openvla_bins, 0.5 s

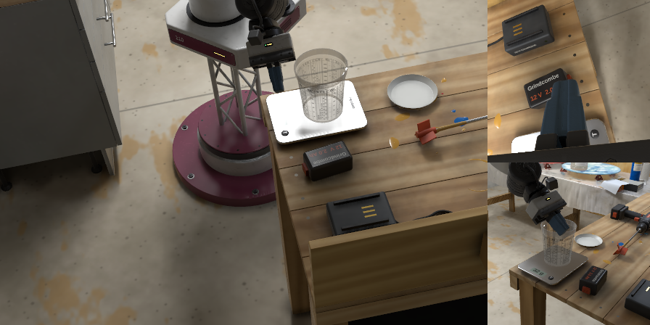R 73 -163 1737, 19 98 -5, -97 20 14, 0. Camera 1398, -11 -66 -74

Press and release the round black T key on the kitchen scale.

98 148 160 115 62 100 0
